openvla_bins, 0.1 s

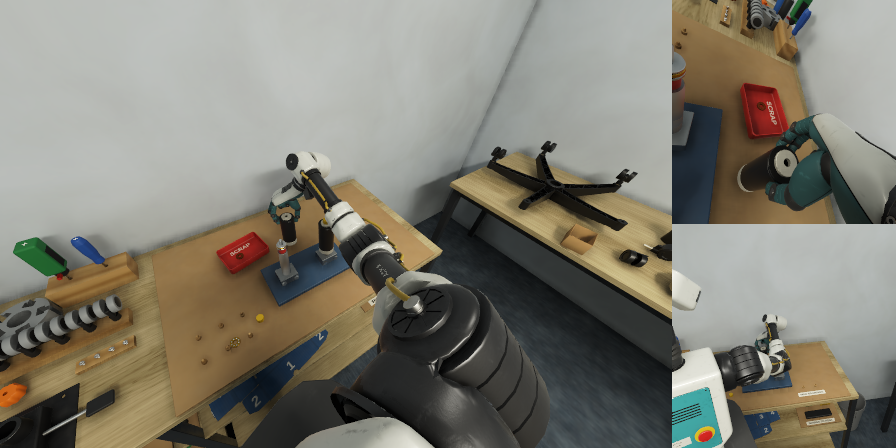R -169 -17 816, -3 72 70, -100 2 -8, 42, tips 15 17 124, 24 74 126, 6 74 126, -10 41 57, -21 40 52. Base. Head -51 42. Camera 701, 3 -72 -70

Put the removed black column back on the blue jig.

129 118 115 128 127 126 74 128 128 128 128 128 128 128 128 128 128 128 128 128 128 128 128 128 128 128 128
